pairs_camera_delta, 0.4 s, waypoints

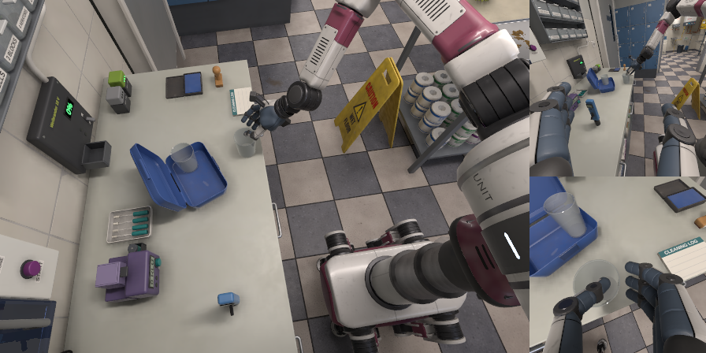R -50 -158 889, -66 23 71, 16 -89 43, 21, tips 0 -20 145, 23 19 146, 0 19 147, -23 18 147. L 130 332 389, -38 -74 56, 92 -24 31, 126, tips 0 76 145, 23 -74 147, 0 -74 147, -23 -74 147. Camera 818, -2 -44 -90

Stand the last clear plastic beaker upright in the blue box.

R: position x=-3 y=+6 z=+15 rotation rx=-0.1 ry=-0.1 rz=+0.0 grip=-5 thumb thumb_x=+0 thumb_y=+3 thumb_z=+0 index index_x=+0 index_y=-1 index_z=+0 middle middle_x=+0 middle_y=-3 middle_z=+0 ring ring_x=+0 ring_y=-3 ring_z=+0 | L: position x=+0 y=+0 z=+0
